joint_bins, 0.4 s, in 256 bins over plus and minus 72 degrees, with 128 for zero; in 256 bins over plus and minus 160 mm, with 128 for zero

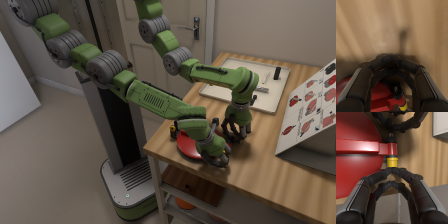R joints -27 38 28 15 43 -77 10, 616 165 31, 10 41 -90, 82 47 31, 0, tips 18 -5 146, 18 4 147, -18 4 146, -18 -6 146. L joints 11 11 29 62 45 -128 -135, 550 295 20, 0 2 -100, 98 18 0, 0, tips 18 6 146, 18 -7 146, -18 -15 146, -18 15 146. Torso joints 803. Base. Camera 968 -202 671, -68 35 -64, 51 86 -7

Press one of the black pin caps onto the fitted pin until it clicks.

128 128 128 128 128 128 128 0 128 128 128 128 128 128 128 128 128 128 128 128 129 123 140 125 134 120 167 0 128 128 128 128 128 128 128 128 128 128 128 128 128 128 128 128
